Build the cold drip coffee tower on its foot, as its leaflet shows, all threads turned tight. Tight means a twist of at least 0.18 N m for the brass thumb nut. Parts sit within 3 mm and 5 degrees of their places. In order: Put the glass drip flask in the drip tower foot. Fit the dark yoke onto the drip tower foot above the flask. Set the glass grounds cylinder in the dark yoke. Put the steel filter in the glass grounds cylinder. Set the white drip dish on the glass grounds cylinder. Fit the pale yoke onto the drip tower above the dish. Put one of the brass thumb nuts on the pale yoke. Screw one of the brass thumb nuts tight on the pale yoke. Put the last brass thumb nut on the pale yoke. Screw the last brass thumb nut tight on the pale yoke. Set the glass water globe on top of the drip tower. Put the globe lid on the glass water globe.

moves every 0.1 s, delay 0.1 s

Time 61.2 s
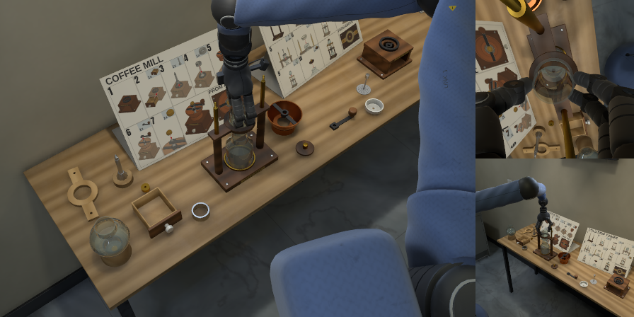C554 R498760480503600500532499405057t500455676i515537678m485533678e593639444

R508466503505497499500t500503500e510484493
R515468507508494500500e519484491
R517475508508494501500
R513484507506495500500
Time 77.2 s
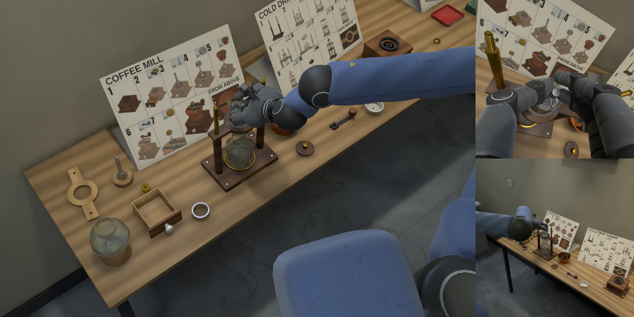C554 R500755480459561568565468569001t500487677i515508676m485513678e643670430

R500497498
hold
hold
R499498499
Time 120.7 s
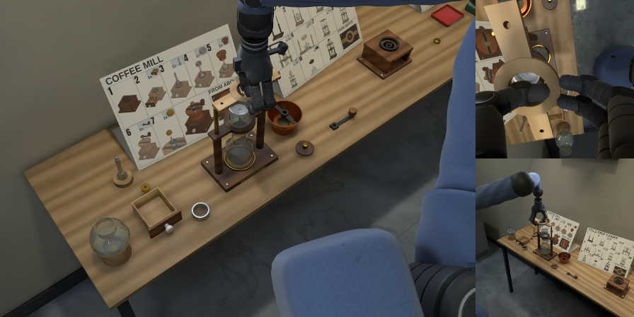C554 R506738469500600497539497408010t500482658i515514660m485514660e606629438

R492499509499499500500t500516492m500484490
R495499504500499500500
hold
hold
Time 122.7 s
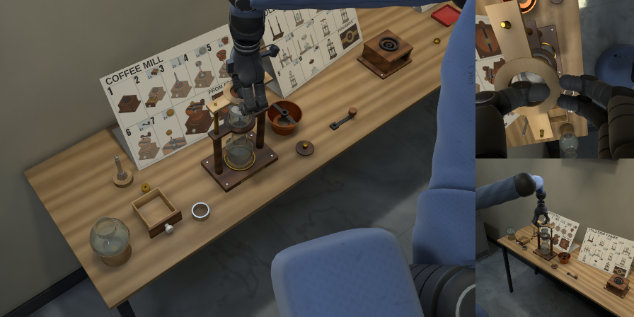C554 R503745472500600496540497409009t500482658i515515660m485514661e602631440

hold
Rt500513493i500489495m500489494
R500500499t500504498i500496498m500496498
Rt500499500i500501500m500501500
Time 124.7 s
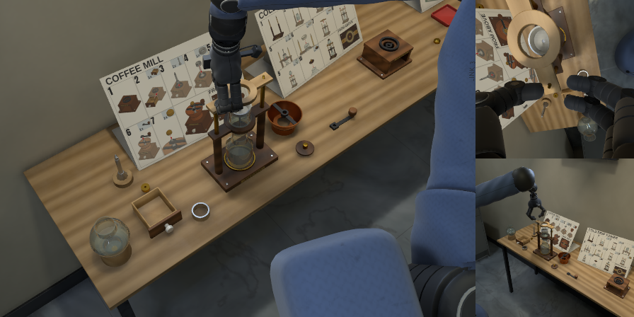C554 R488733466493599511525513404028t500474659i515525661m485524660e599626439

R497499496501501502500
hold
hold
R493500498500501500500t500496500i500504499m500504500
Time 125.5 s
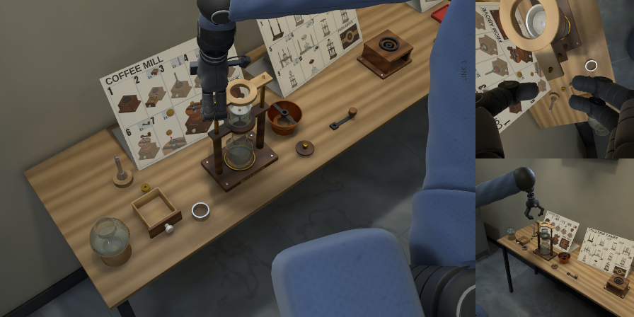C554 R478736464489598517516518403044t500466659i515532660m485532660e594626440

R462527488510517514500e484520509
R467533488510519517500e489526510
R470536488509519519500e490531511
R472538489506520520500e491536512
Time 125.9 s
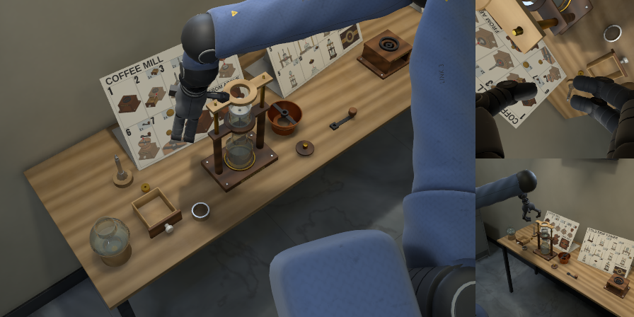C554 R462750460475590535482531407046t500465659i515533660m485533660e583635444

R474540489502521520500e488538511
R475543490497521517500e483537510
R475543490491521513500
R476542491486521507500
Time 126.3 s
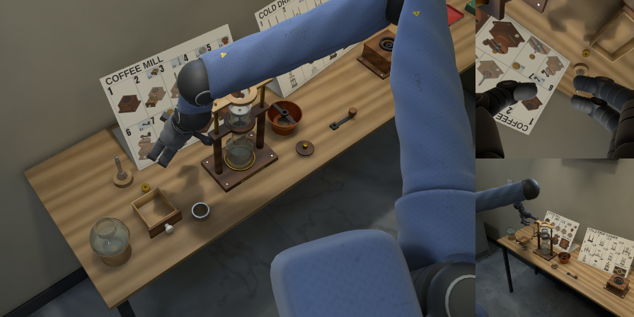C554 R452765457468585542452523415046t500465659i515533660m485533660e577645447

R478541492482520502500
R479540494479519497500e462526503
R479540495478519493500e453523500
R480540496479519490500
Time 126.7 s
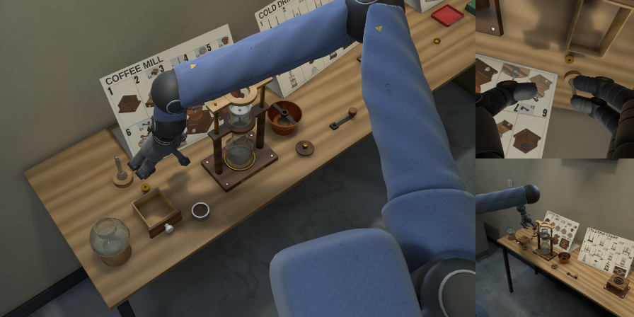C554 R443783455478594526428502430046t500465659i515533660m485533660e562657449

R480541495481518489500
R481539496484515490500
R484535497489512492500
R488526498494508495500e468521494
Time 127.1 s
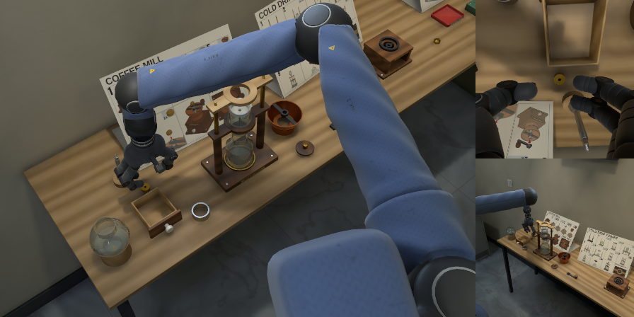C554 R436801453496600504414499449046t500465659i515533660m485533660e540669447

R492517498497505497500
R496507498
hold
hold
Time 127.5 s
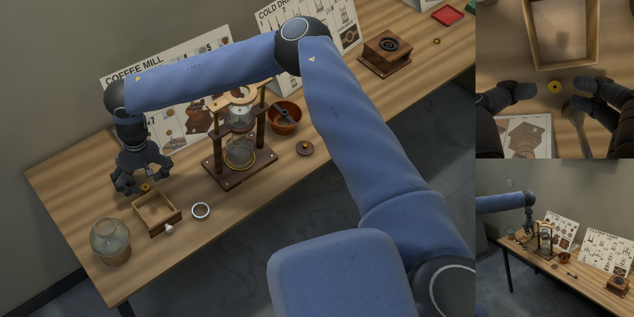C554 R433808452500600499411500455046t500465659i515533660m485533660e531675445

hold
R499506502t500504500i500495500m500495500
R499515505
R498523505t500504500
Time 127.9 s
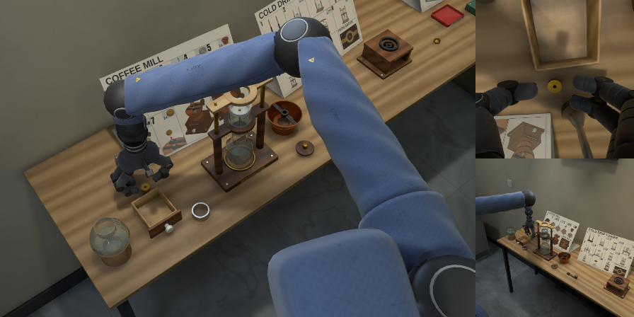C554 R432809453500600500411500455042t500467659i515531660m485531660e530675445

R497523505t500503499i500499499m500499499
R497520504t500506498i500497499m500497499
R497513502t500500499i500499500m500499500
R498505500t500502499i500496499m500497499
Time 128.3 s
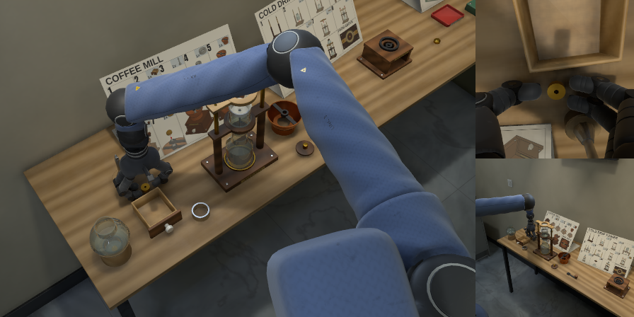C554 R431819455500600499411500455033t500472657i515528659m485528659e527682444

Rt500498502i500501501m500501501
hold
Rt500498501
Rt500504500i500496500m500496500
Rt500506500i500495500m500495500
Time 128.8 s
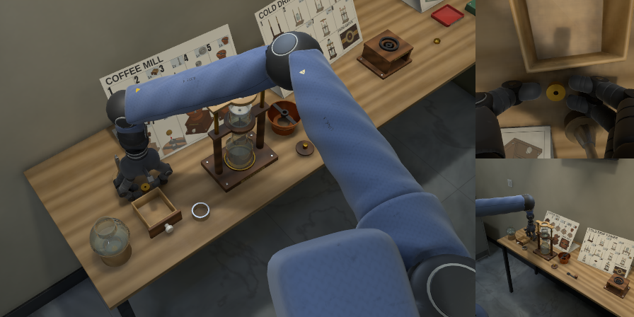C554 R431820456500600500411500455035t500470659i515528660m485528660e527683443

Ri500495500m500495500
Rt500503500i500495500m500495500
Rt500502500i500495500m500495500
Rt500502500i500495500m500495500
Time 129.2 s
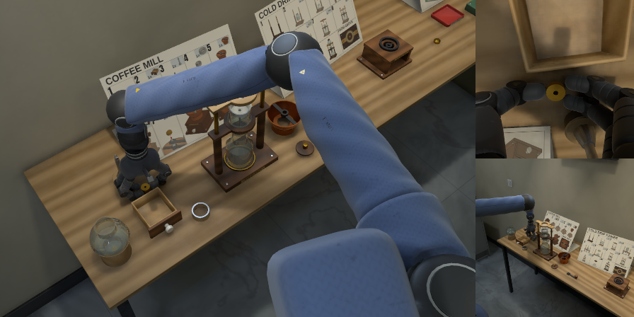C554 R431820456500600500411500455024t500476659i515522660m485522660e527683443

Rt500503500i500495500m500495500
Rt500504500i500495500m500495500
Rt500504500i500495500m500495500
Rt500500499i500499500m500499500
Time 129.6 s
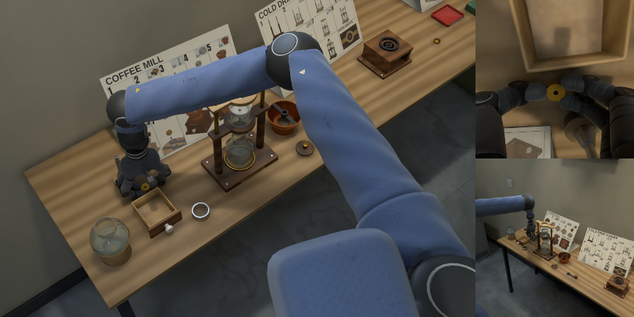C554 R431820456500600500411500455015t500479659i515516660m485517660e527683444

Rt500502498i500499499m500498499
Rt500504497i500497498m500497498
Rt500506497i500496497m500495497
hold
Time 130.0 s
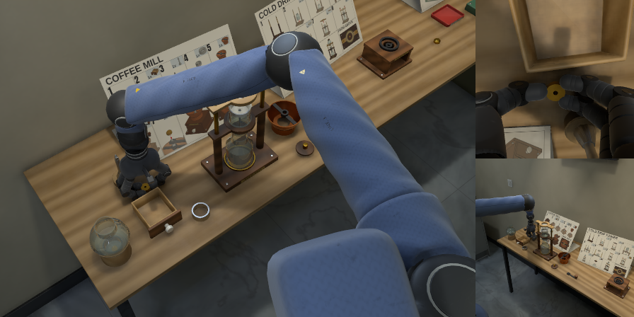C554 R431820456500600500411500455014t500479658i515516660m485516660e527683443

Rt500506498i500495498m500494498
hold
hold
R500491499
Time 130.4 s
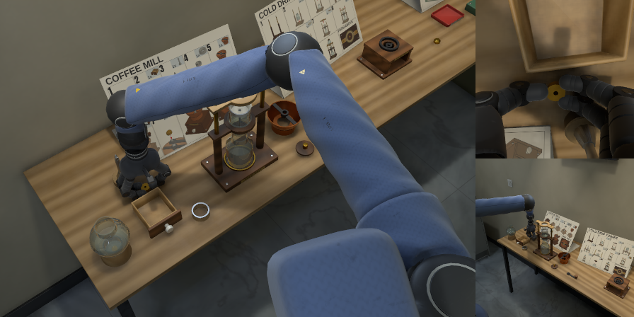C554 R431820456500600500411500455013t500480658i515515660m485516660e527683443

R500482499e501490500
R497473500503495502500e504483502
R495467501506488505500e512477505
R495463500511481508500e522473506
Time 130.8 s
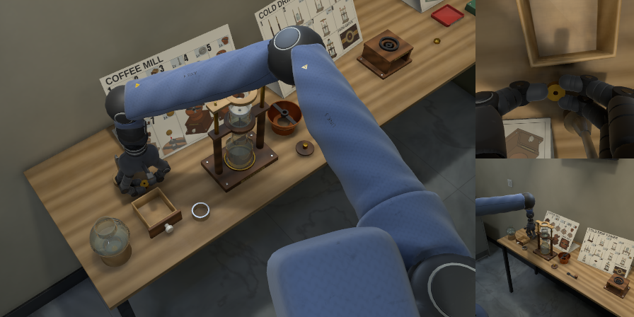C554 R431814456499600501412499453013t500480659i515515660m485516660e528678444

R496460499515476510500e530470507
R500463495519473511500e535473507
R505467492522473511500e538475506
R510469488524473509500e538480505
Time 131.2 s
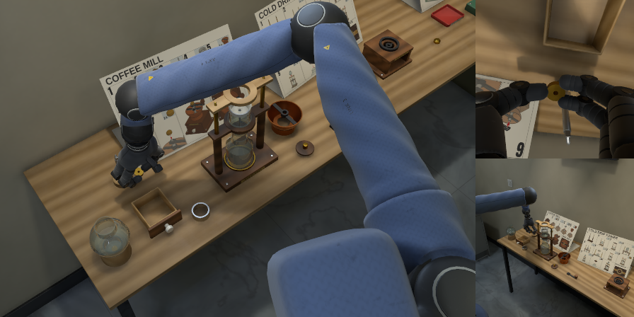C554 R429799456483597518431502427013t500480659i515515660m485516660e540666447

R513472484525473506500e536485504
R516475483524473503500e530485502
R517476482524473499500e532493502
R519477481522472494500e530499502
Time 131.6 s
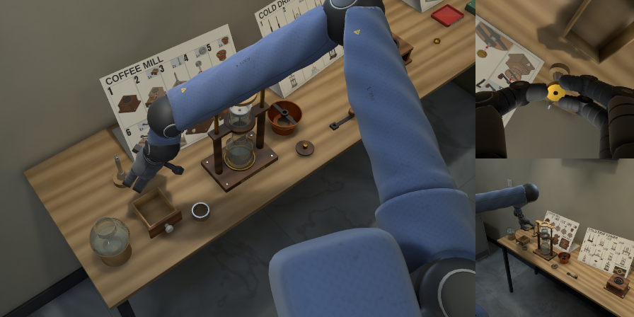C554 R433787452463584539463525410013t500480658i515515660m485516660e554657448

R520477480519472489500e523493501
R519478480513472483500e513481498
R519479481508472479500e512484498
R518479482503472476500e510482497
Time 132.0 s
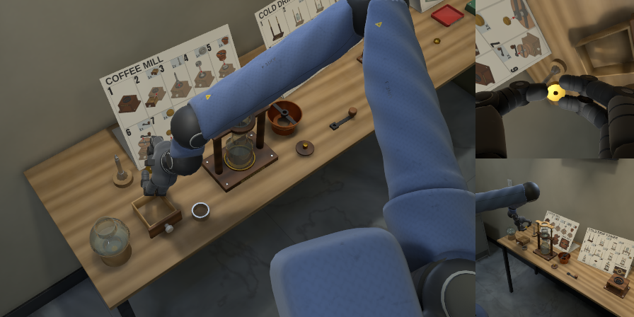C554 R441778444457579544506551414013t500480658i515515660m485516660e563652448

R518479482498473475500e502475495
R517479483494474475500e495470493
R517480482491474475500m500494496e490469492
R518479481489473476500e489472492
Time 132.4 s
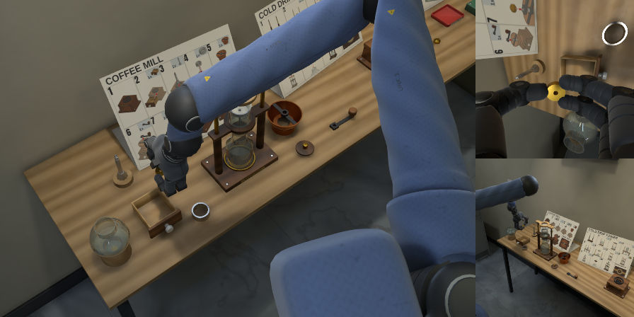C554 R451770436473593527559538429012t500480659i515515660m485516660e563638445

R519479481488474478500e488476492
R520479480488476482500e492480493
R519480481489479486500e494484494
R517483484492485491500e499488496
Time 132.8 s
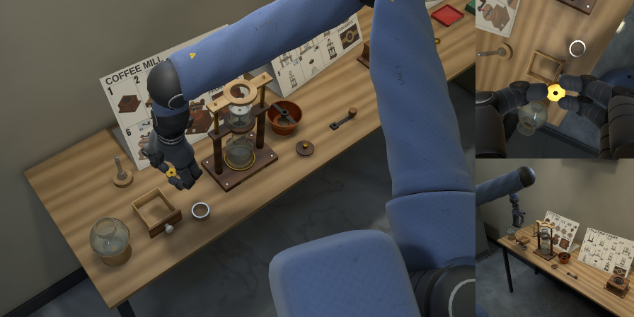C554 R458763429492599508586511450012t500480659i515515660m485515659e561631443

R512488488495490494500
R506493494
R501497497
hold
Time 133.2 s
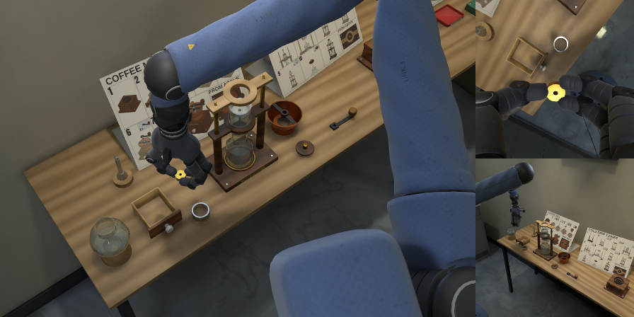C554 R464758424500600500594500465012t500480659i515515660m485515659e561626441

hold
R500498498
B499498501
B498496502
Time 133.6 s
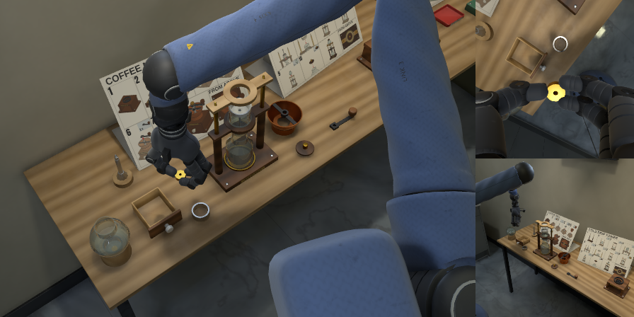C554 R464758424500600500593500464012t500480659i515515660m485515659e561626441

B497493504
B496489505
B495485506
B494482508
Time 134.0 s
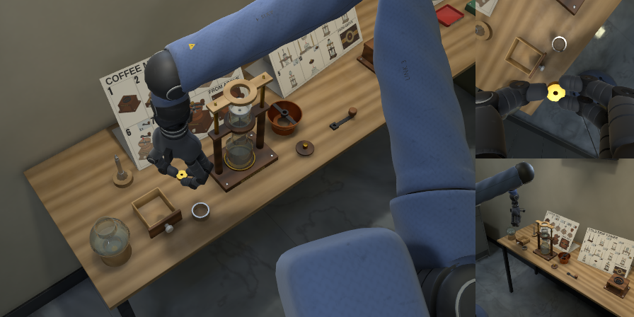C554 R465758424500600500594500465012t500480659i515515660m485515659e562626442

B493480509
B491476511
B490473512
B489470513
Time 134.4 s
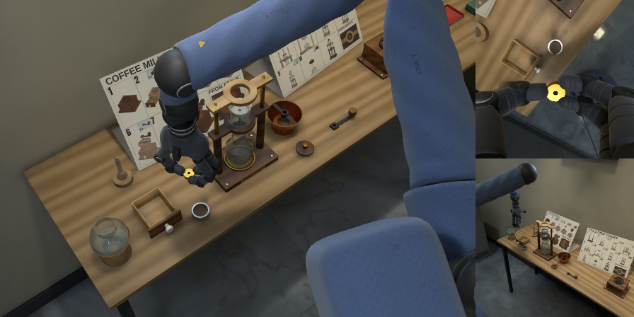C554 R469758426500600500595500468012t500480659i515515660m485515659e566626446

B489467514
B488465516
B486462517
B485459518
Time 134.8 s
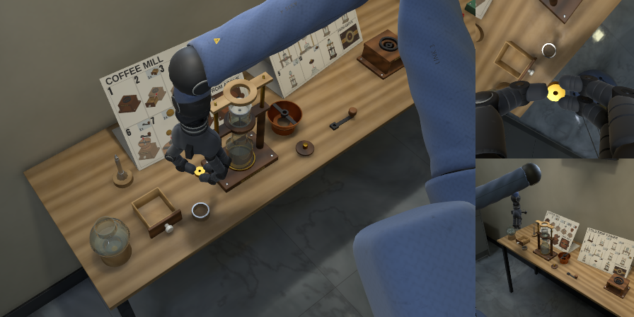C554 R477758428500600500596500472012t500480659i515515660m485515659e573626453

B485457520
B484455521
B483453521
B483450522
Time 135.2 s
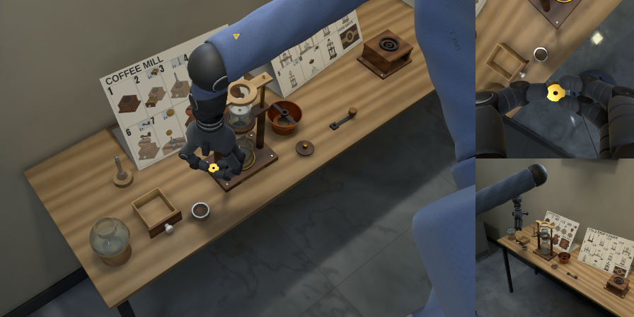C554 R484758430500600500597500477012t500480659i515515660m485515659e578626459

B483449522
B482448523
B481446524
B480445525
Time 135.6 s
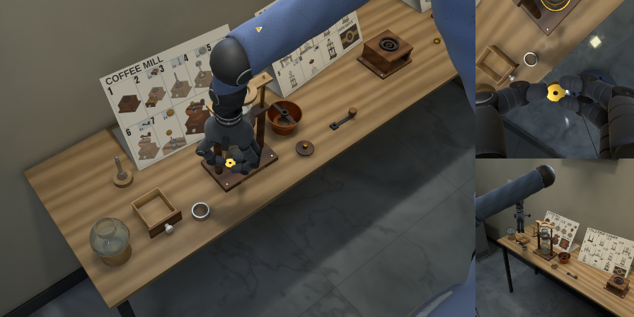C554 R494758434500600500599500483012t500480659i515515660m485515659e586626469

B480442526
B480441526
B480441526
B480442526
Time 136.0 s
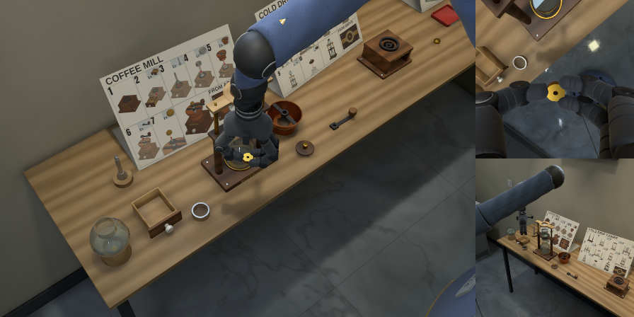C554 R507758439500600500600500492012t500480659i515515660m485515659e596626484

B480442526
B479441526
B479441526
B479440527
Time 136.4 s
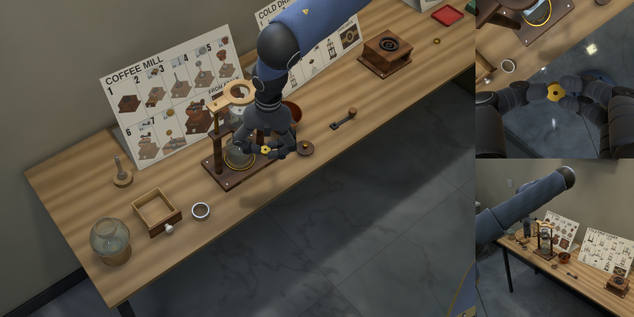C554 R517758445500600500600500499012t500480659i515515660m485515659e603626496

B480440526
B480441526
B480443525
B480443526
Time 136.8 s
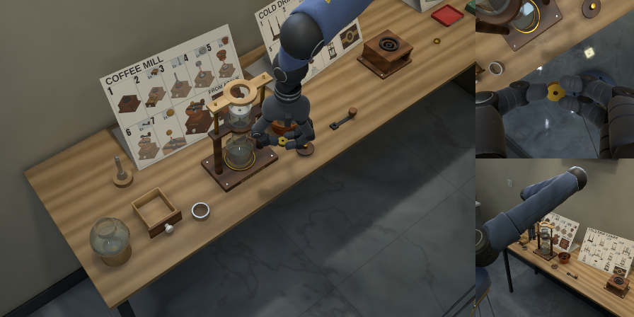C554 R527758451500600500600500506012t500480659i515515660m485515659e608626506

Rm500495498 B481445525
B481446524
B482448523
B482449523
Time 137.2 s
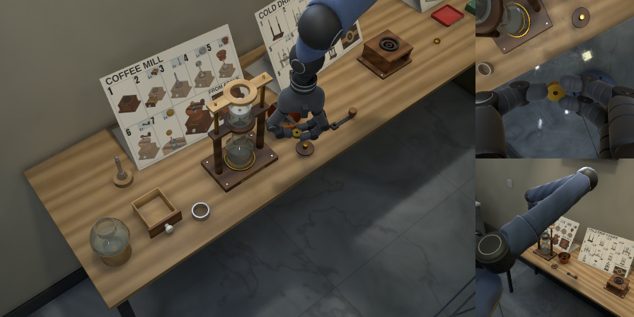C554 R536758458500600500599500513012t500480659i515515660m485515660e613626519

B483452522
B484453521
B485455520
B485457519
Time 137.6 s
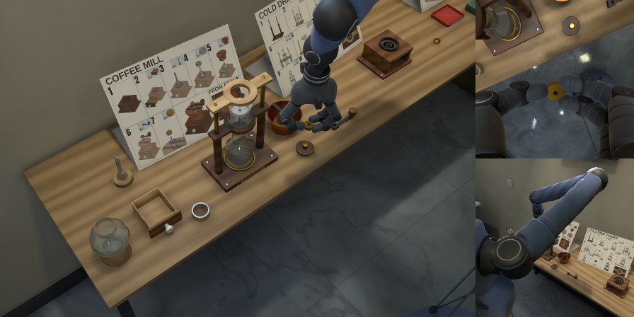C554 R544758465500600500598500519012t500480659i515515660m485515660e617626530

B486461517
B487463516
B488466515
B488468515
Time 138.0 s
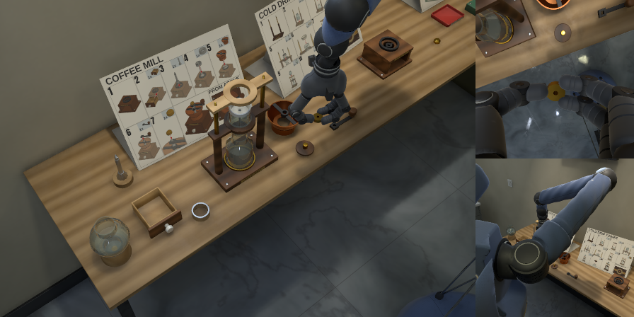C554 R551758471500600500597500525012t500480659i515515660m485515660e620626542

B489471513
B490474512
B492477510
B493480509
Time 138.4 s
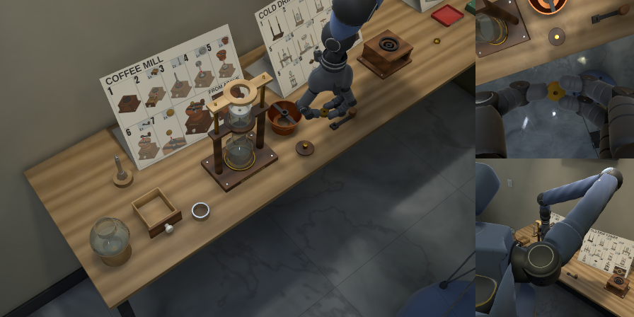C554 R554758475500600500596500528012t500480659i515515660m485515660e621626547

B494483507
B495487506
B497490505
B498494503
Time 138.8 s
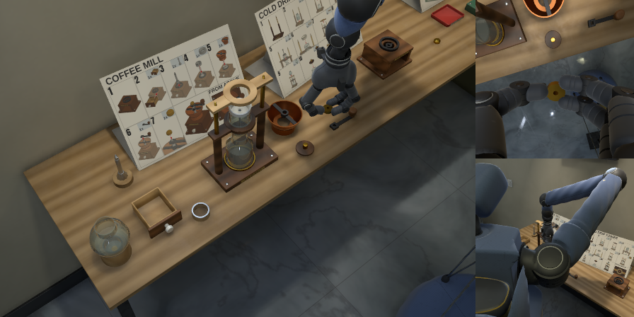C554 R557758478500600500595500530012t500480659i515515660m485515660e622626551

B499497501
hold
hold
R497495501500497501500
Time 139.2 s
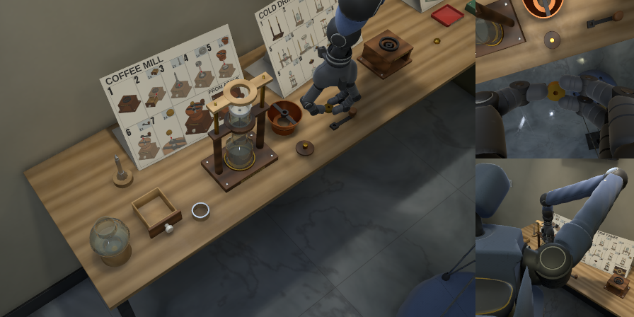C554 R557758479500600500595500531012t500480659i515515660m485515660e622626553

R493491504501493503500
R488486507502487508500
R485483508504482512500
R484481509506477516500
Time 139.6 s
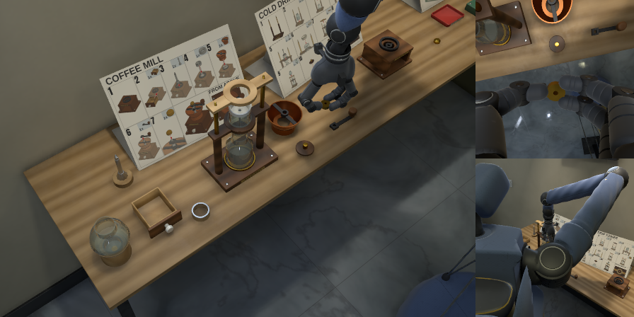C554 R554755481495600501592504540012t500480659i515515660m485515660e624624554

R483480509508474518500e520490511
R482481508511471518500e518493511
R481480509513470516500e515508516
R479481509513468509500e510511513
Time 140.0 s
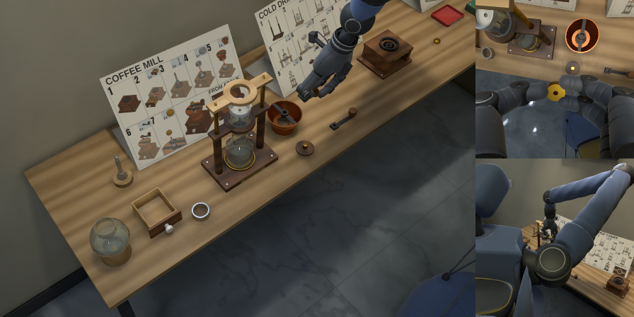C554 R546748485471596505568517571012t500480659i515515660m485515660e631620557

R478482510513468501500
R475482508511468493500
R475483506509470487500
R472484506506470482500
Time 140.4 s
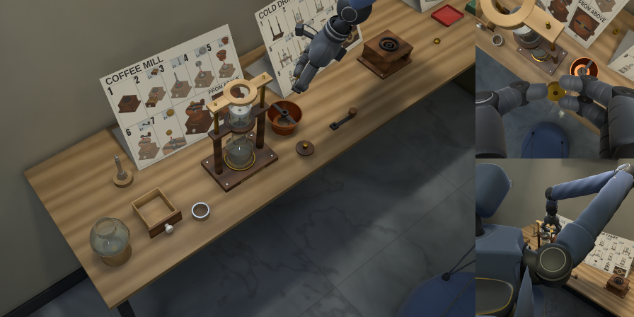C554 R536741489465594506528504596012t500480659i515515660m485515660e632620558

R471486505503471480500e469488465
R471491504501475481500
R472495502500479485500
R478500501500485490500
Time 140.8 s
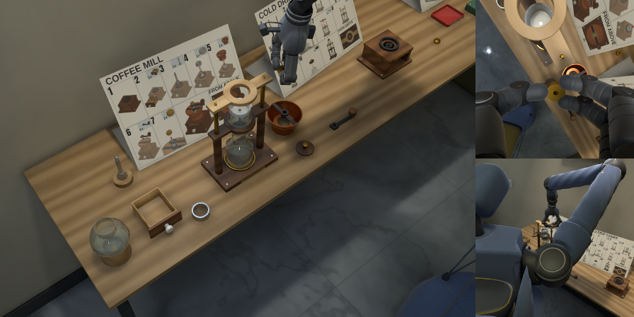C554 R523736492493600501484498599012t500480659i515515660m485515660e618614541

R485501500500490495500
R494500499500495498500
hold
hold
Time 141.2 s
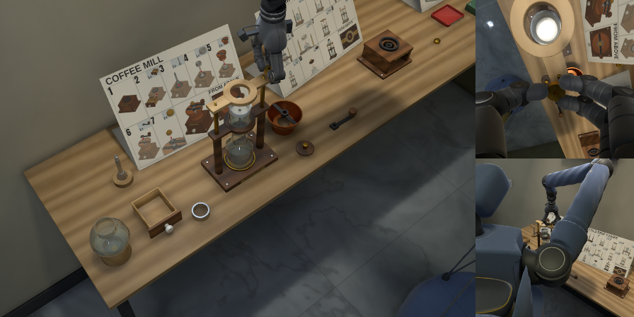C554 R517737492500600500472500596012t500480659i515515660m485515660e613615536

hold
hold
hold
R501500499
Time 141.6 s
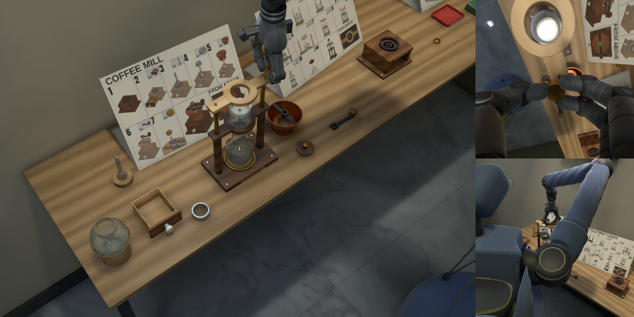C554 R518737492500600500472500596012t500480659i515515660m485515660e613615536

hold
hold
R501498499
hold
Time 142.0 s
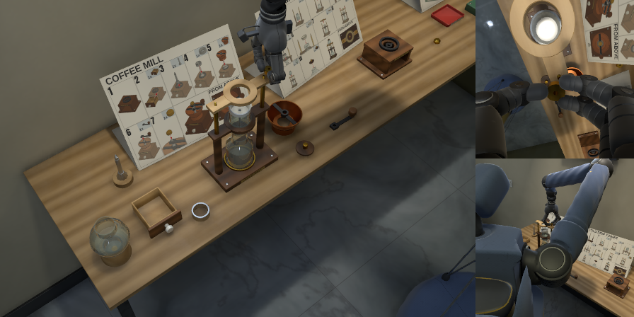C554 R518737492500600500472500596012t500480659i515515660m485515660e613615536

hold
R498501499
R495503499
R494504500
R494503500
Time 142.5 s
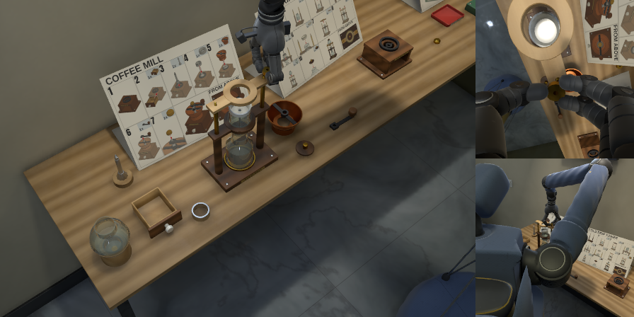C554 R516739492500600500472500596012t500480659i515515660m485515660e612616535

R497501499
hold
hold
hold
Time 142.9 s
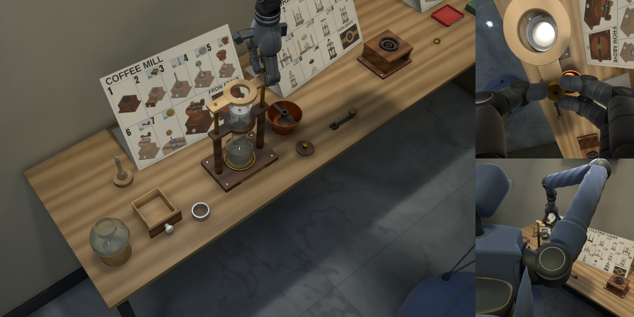C554 R515739493500600500472500596012t500480659i515515660m485515660e611617535

hold
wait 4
R501500498
R501501498
R501502498
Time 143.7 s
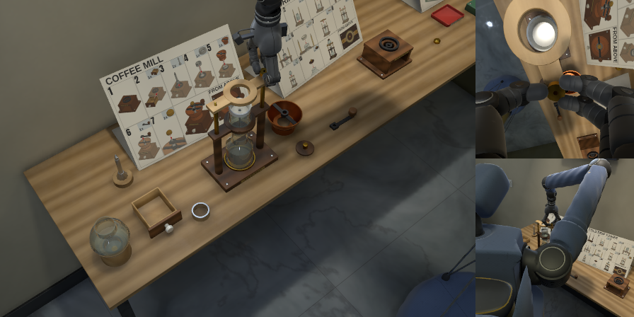C554 R515740492500600500472500596012t500480659i515515660m485515660e611617535

R501503498
R501504499
R501504499
R502503498
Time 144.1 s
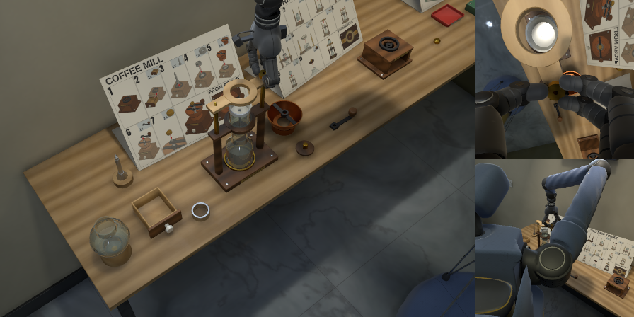C554 R514741492500600500472500596012t500480659i515515660m485515660e611618535

R501498499
hold
hold
hold
